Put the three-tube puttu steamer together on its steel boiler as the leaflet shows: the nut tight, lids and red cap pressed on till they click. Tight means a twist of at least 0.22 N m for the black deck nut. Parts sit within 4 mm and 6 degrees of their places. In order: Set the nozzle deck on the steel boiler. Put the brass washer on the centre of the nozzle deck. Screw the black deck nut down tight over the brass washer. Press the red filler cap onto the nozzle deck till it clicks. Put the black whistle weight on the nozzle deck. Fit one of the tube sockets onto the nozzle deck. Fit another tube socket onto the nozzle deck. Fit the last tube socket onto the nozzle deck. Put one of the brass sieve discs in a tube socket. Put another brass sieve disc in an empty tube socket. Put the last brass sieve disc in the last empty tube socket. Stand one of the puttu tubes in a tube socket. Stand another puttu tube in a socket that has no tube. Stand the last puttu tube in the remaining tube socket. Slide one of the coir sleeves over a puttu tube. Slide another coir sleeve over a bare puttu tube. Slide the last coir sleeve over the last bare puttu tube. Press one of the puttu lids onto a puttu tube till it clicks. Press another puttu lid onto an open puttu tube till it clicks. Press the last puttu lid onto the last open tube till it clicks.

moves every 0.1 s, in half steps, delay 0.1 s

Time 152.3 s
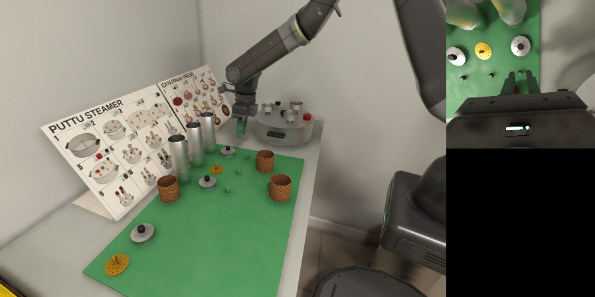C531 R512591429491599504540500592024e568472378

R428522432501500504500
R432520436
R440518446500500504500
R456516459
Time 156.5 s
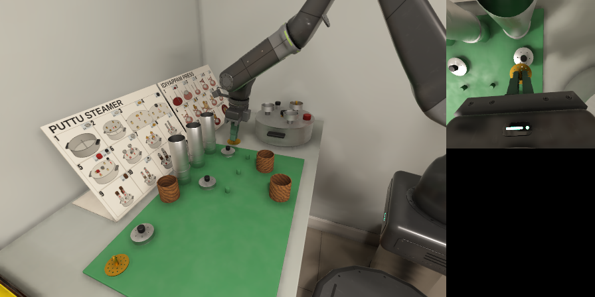C531 R507595433487599505539500592006e564477380

R561462579
R561464579
R560464577
R560462577
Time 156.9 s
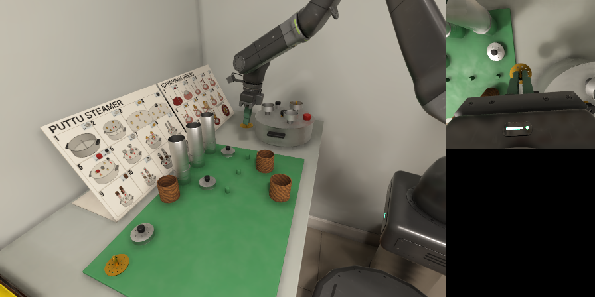C531 R520587451487599505539500592006e573474387

R560462577
R560464577
R559464578
R559464578
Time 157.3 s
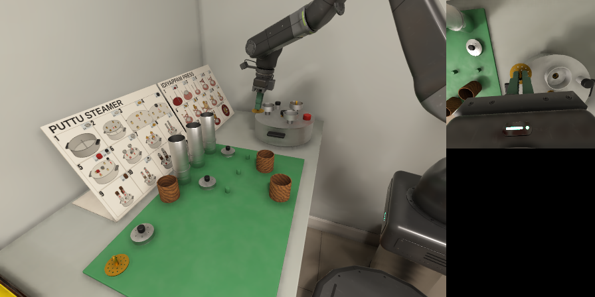C531 R534579468487599505539500592006e580473395

R555466569
R546472557
R531486540
R520498522
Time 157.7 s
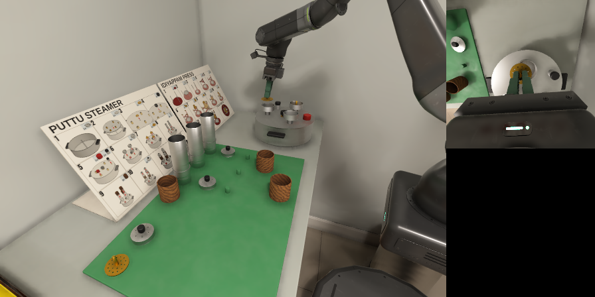C531 R545573483487599505539500592006e586475402

R510500509
hold
hold
R499498496
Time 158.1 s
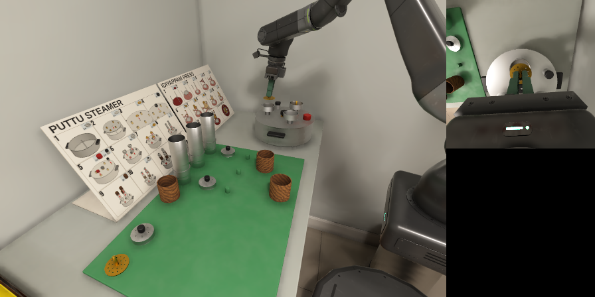C531 R546573485487599505539500592006e587476404

hold
hold
R499498496
hold
R500498496
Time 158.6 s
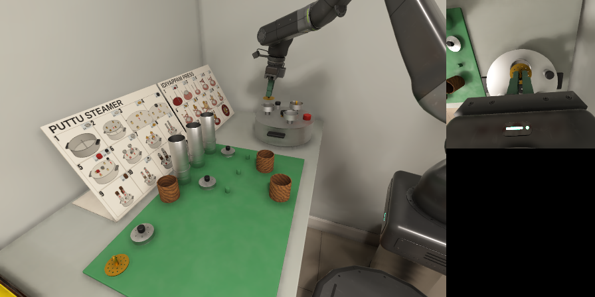C531 R546573485487599505539500592006e587476404

hold
hold
hold
R499514498
R499532498
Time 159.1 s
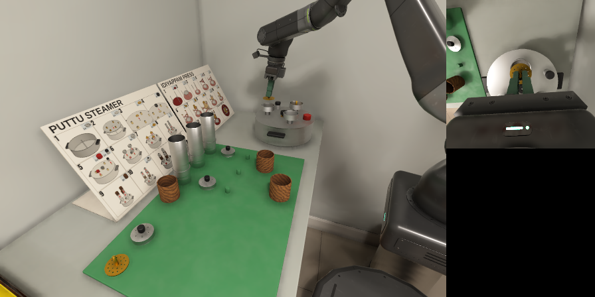C531 R546573485487599505539500592006e587476404

R501536497
R501528497
R501524497
R501524497
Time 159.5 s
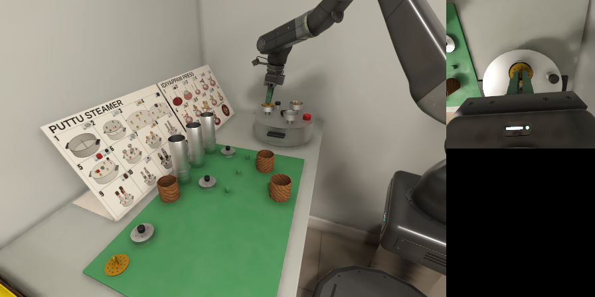C531 R546581485487599505539500592006e585479406

R501520497
R501516497
R499508498
R499502498
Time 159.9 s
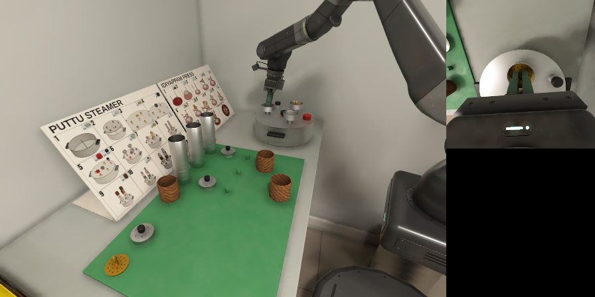C531 R546586485487599505539500592006e585480407

hold
hold
R501498497500500500517
hold
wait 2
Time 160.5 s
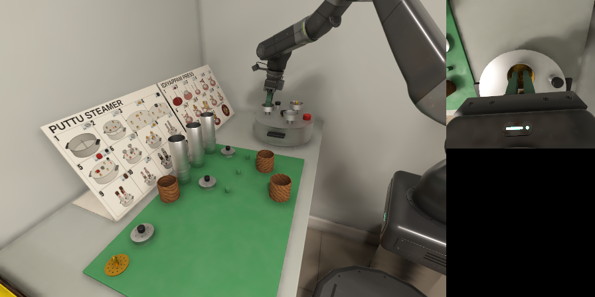C531 R546586485487599505539500592021e584481408

hold
hold
R501486497
R501464497
R498446494
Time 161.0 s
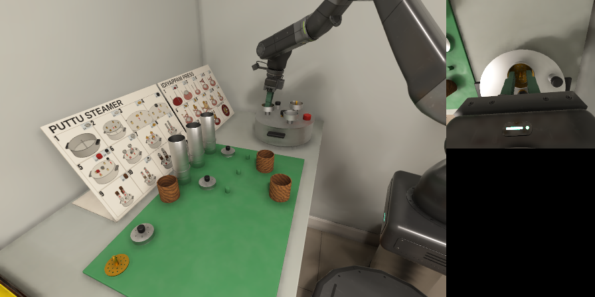C531 R546585485487599505539500592023e585480407

R492436486
R482446471
R470470452
R456494431499500498500
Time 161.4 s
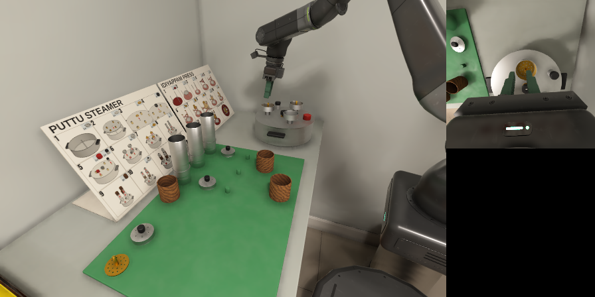C531 R543572481487599506539500592023e586475402

R446506418
R442512413499500498500
R443514410
R443514410499500498500
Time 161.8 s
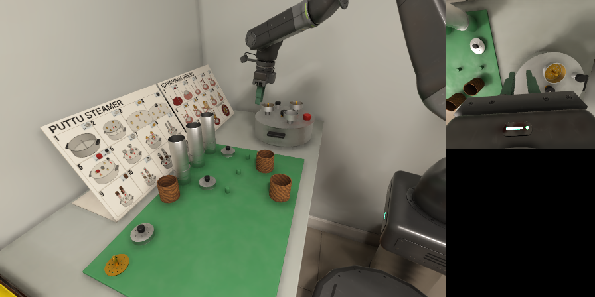C531 R533574466489599505539500592023e582471393

R443514410499500498500
R442514411497500499500
R442514411497500499500
R444514412499500498500
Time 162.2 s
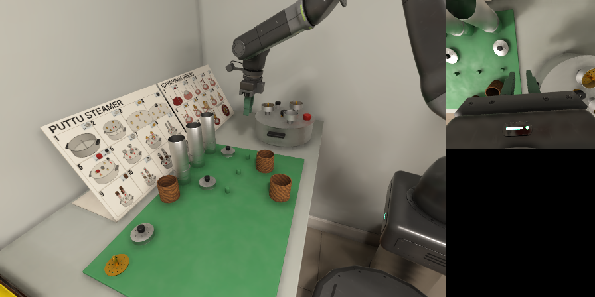C531 R518578444490599504540500592023e576469383

R444514412499500498500
R442512413
R442514411497500499500
R443514410
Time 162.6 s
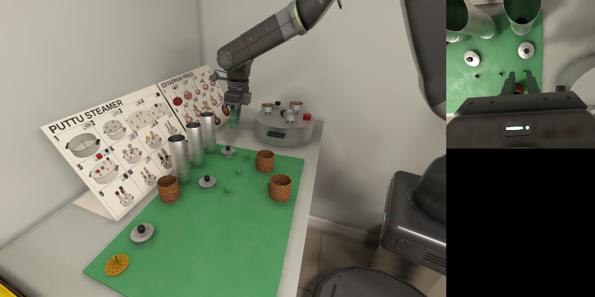C531 R507580427492600504540499592023e570470374

R444514412499500498500
R444514412499500498500
R442514413497500499500
R445512414497500499500
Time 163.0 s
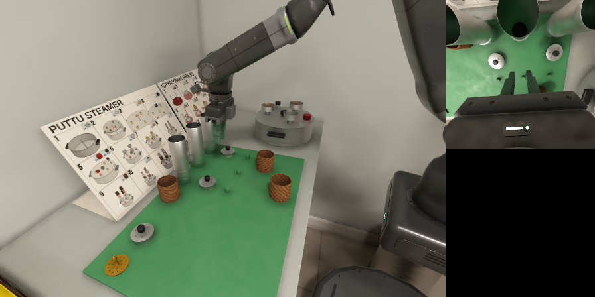C531 R492584404494600503540499592023e562472365

R445514414
R444514412499500498500
R444514412
R442512413
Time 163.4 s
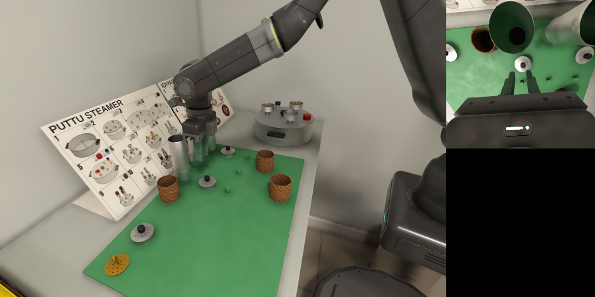C531 R479588385495600503540499592023e555477356

R445514414497500499500
R445514414
R443514415497500499500
R444512412499500498503
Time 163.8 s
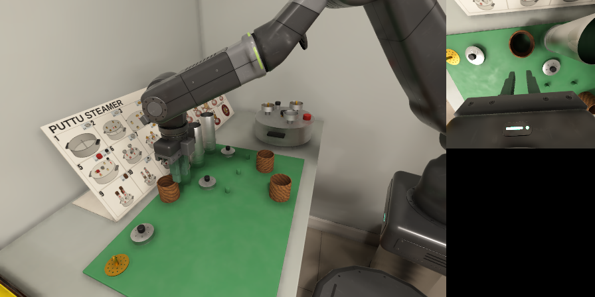C531 R466591366497600502540500592023e547485347

R444514412
R445514414497498499500
R445512414
R443512415
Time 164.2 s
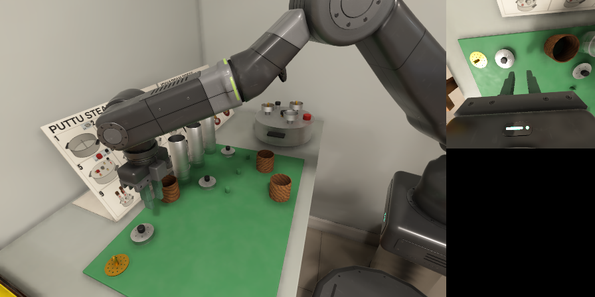C531 R453595346499600501539500592026e538496337

R444514412500500500500
R449514419499500498500
R453510430
R464510447
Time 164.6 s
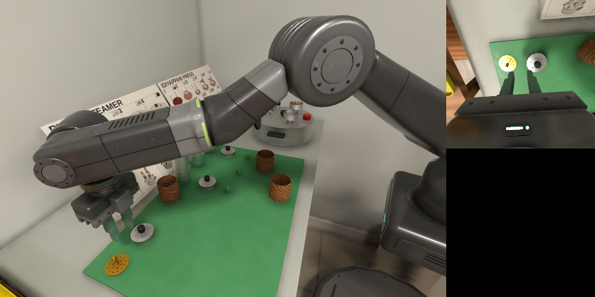C531 R440598328500600501539499592026e531512327

R480514465498500501500
R491510482
hold
R502498499
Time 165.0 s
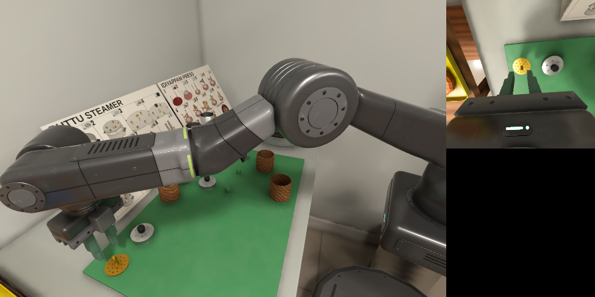C531 R436600321500600500539500592026e527524322

hold
hold
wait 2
R506498504
hold
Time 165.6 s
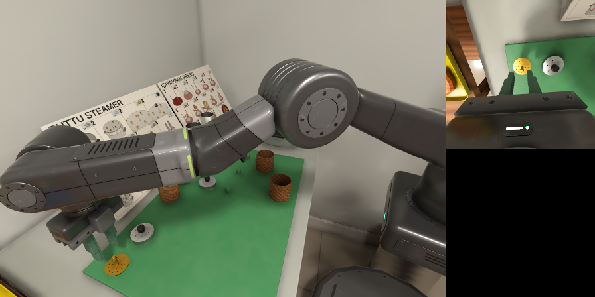C531 R436601321500600500539500592026e527524322

hold
hold
R505512502
R507528502
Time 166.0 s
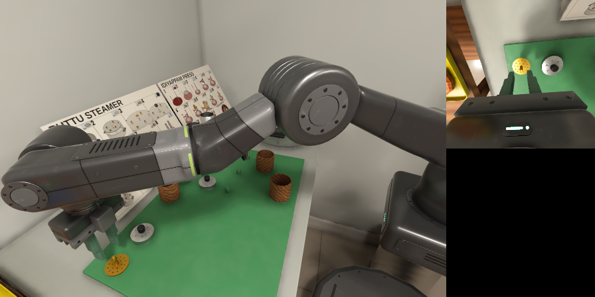C531 R436601321500600500539500592026e527523323

R507540502
R504544500
R503534501
R503520501
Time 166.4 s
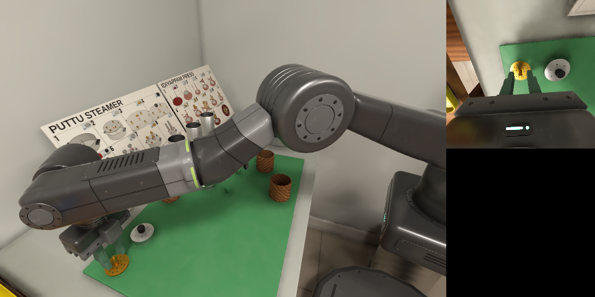C531 R437610322500600500539500592026e526526322

R503508501
hold
hold
R504498500500500500473
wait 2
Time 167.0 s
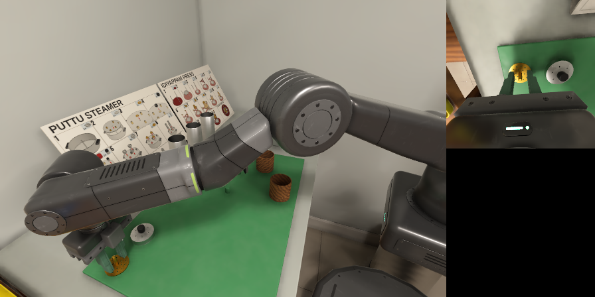C531 R437612322500600500539500592026e526528322

hold
hold
hold
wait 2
R503474501
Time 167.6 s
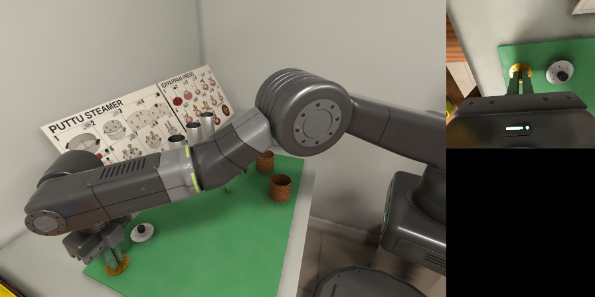C531 R437612322500600500539500592006e526528322

R507452506
R523446521
R539454539
R555464558
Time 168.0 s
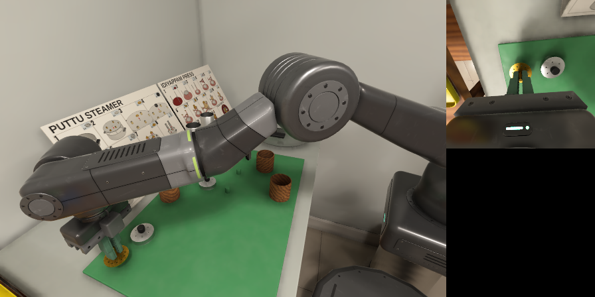C531 R438606323500600500539500592006e528520324

R570474574
R576478580
R578480579
R576480578
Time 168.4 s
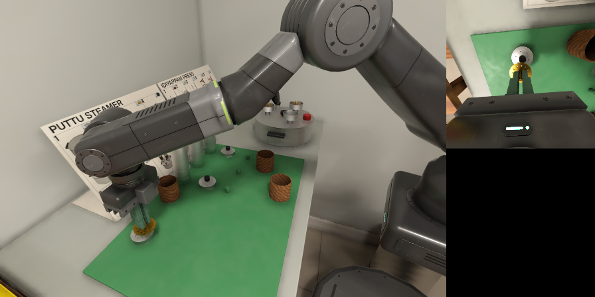C531 R452599339500600500539500592006e536500332

R576478580
R576480580
R576480578
R576480578
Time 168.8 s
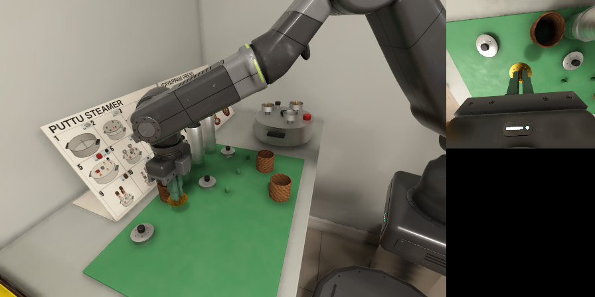C531 R469595356500600500539500592006e546486341

R576480580
R576480580
R576480580
R576480578
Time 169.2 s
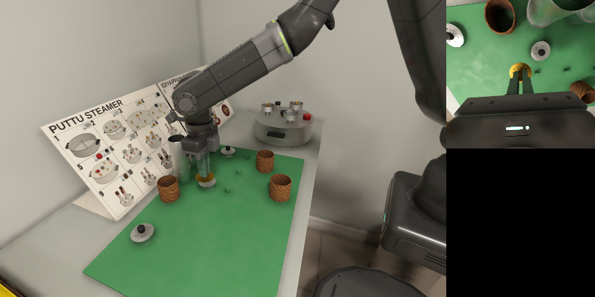C531 R486591374500600500539500592006e555476350

R576480578
R576480578
R576480580
R576480580
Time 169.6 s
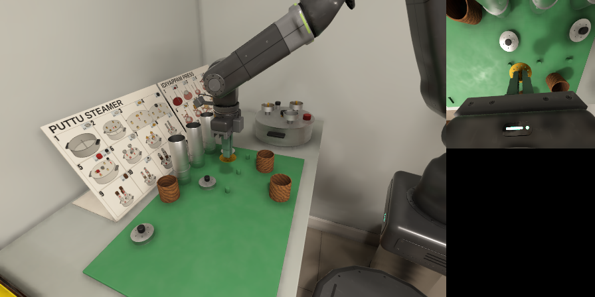C531 R500588389500600500539500592006e565469359

R574480580
R574480578
R576480578
R576482578
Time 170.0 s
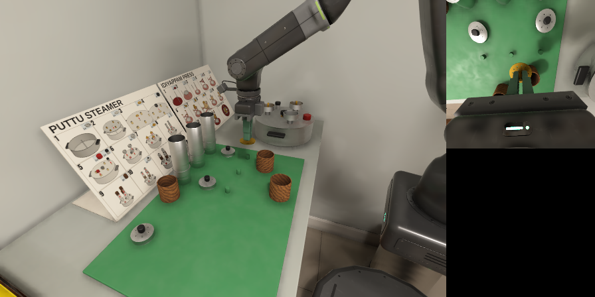C531 R518583409500600500539500592006e575464366

R574480578
R576480578
R576480578
R576482578
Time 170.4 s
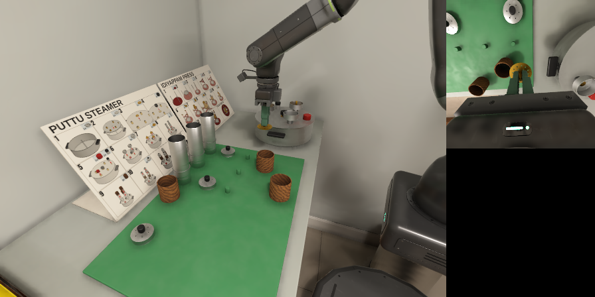C531 R535579427500600500539500592006e583462374

R574482578
R574480578
R573482577
R568484568
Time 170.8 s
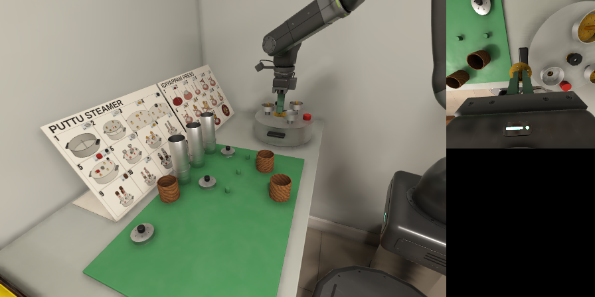C531 R551575445500600500539500592006e591461381

R557486557
R539494540
R524502523
R510502509
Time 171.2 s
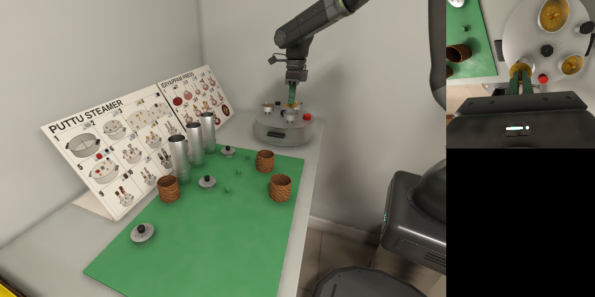C531 R564573458500600500539500592006e595462388

R504500500
hold
hold
hold
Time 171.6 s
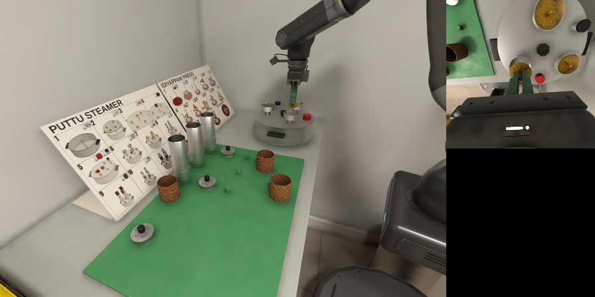C531 R565573459500600500539500592006e596463389

hold
R499498496
R498498494
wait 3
R502516499
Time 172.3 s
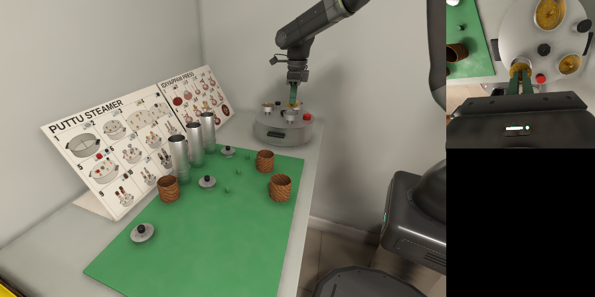C531 R565573459500600500539500592006e596462388

R502532499
R501536497
R501530497
R501526497
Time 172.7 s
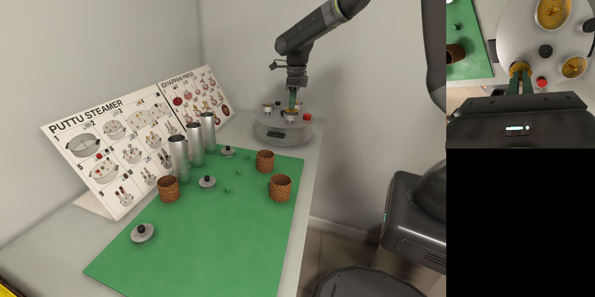C531 R565579459500600500539500592006e594464391

R501522497
R499520498
R499516498
R501510497
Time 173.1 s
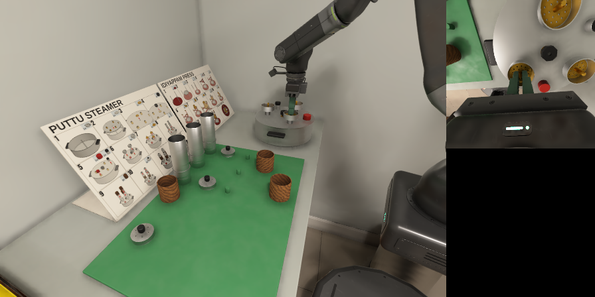C531 R565585459500600500539500592006e592466393

hold
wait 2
R501498497500500500517
hold
hold
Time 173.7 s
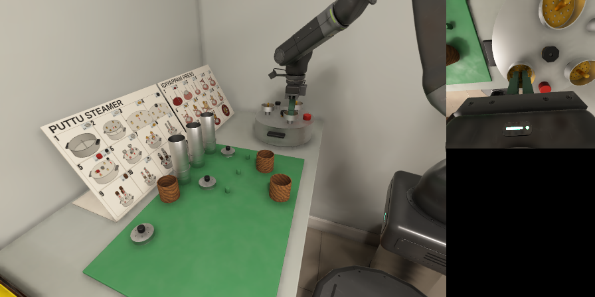C531 R565586459500600500539500592006e592467394

hold
hold
hold
R500486500
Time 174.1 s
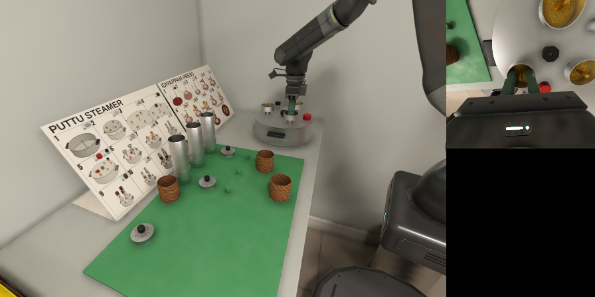C531 R565586459500600500539500592023e592467394

R500464500
R496444495500500500503
R486432492
R464440490500500500507
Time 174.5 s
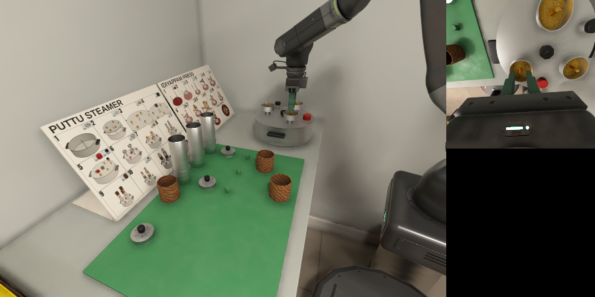C531 R564577458500600500539500592023e594464391

R435462487
R413482480500500500512
R401490477
R395492474500500500507
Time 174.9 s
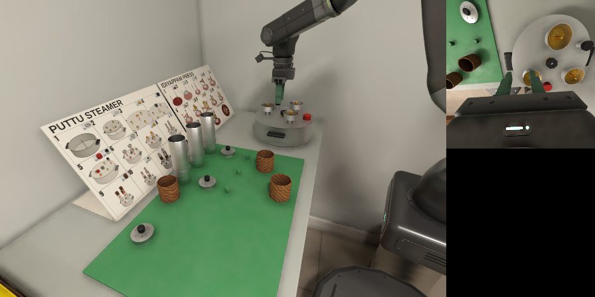C531 R548570455500600500539500592037e590464387

R394494475
R394494475501500502507
R396494476
R396492476500500500506
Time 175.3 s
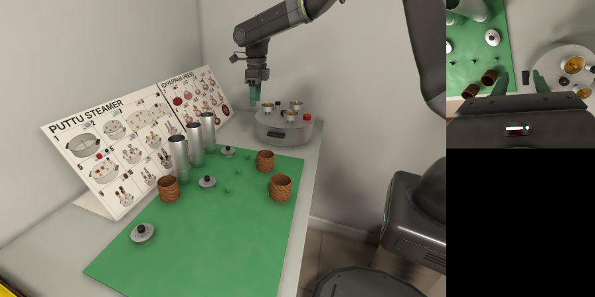C531 R524569450500600500539500592051e579469385

R394492477
R394494477499500503507
R396494476
R402494476501500502505
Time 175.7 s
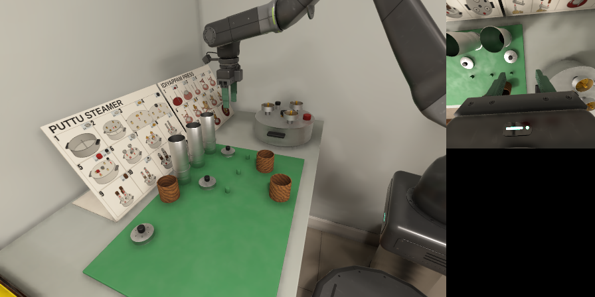C531 R501567445500600500540500592064e566478385

R412494479
R434498485
R458506491
R479508495
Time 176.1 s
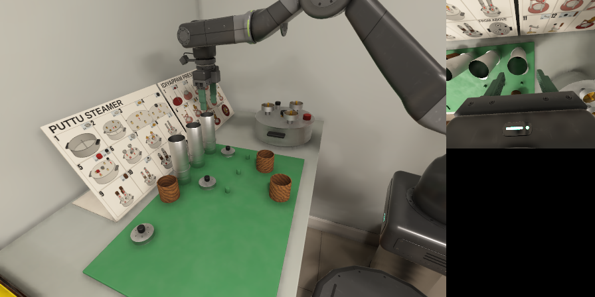C531 R483567441500600500540500592069e554488384

R495502498
hold
hold
hold
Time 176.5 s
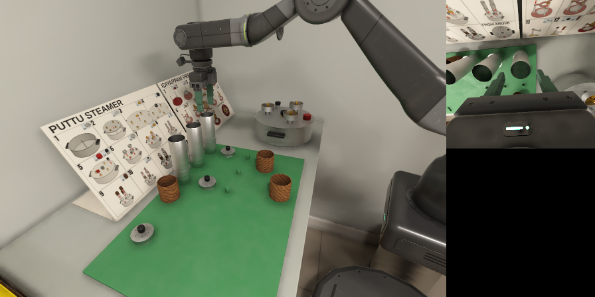C531 R481568441500600500540500592069e552491384

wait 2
R503498501
hold
R504500500
hold
R502498499
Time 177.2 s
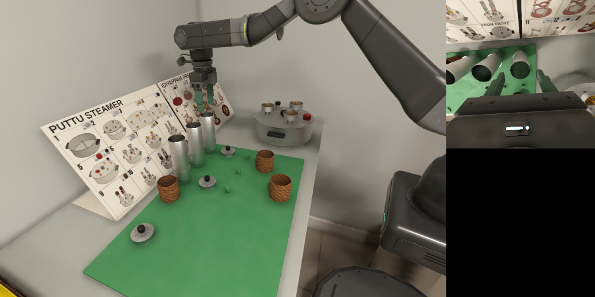C531 R481568441500600500540500592069e552490384

R502500499
R503518497
R503536497
R503548497
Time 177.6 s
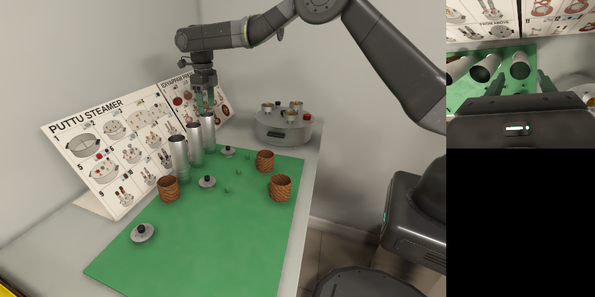C531 R482571441500600500540500592069e552491384

R504552499
R502542499
R502528499
R502514499
